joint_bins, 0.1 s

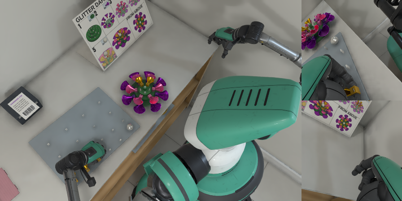R joints 104 103 -65 138 -92 80 -143, 388 -331 1032, -1 -1 -100, 100 -1 -1, 52, tips 15 1 125, 15 92 126, 6 43 74, -10 40 66, -22 39 59. L joints 115 109 -116 124 114 -68 -73, 321 335 823, 0 0 -100, -17 99 0, 4, tips 15 -33 124, 16 -59 126, 6 -44 74, -10 -40 66, -21 -39 59. Torso joints 189. Camera 27 384 1938, 31 -32 -89, -59 -80 8

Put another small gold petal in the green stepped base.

128 128 128 128 128 128 128 137 128 128 128 128 128 128 128 128 128 128 128 128 128 128 128 128 128 128 128 128 128 128 0 128 125 126 128 131 126 128 128 127 128 128 127 128 128 126 128
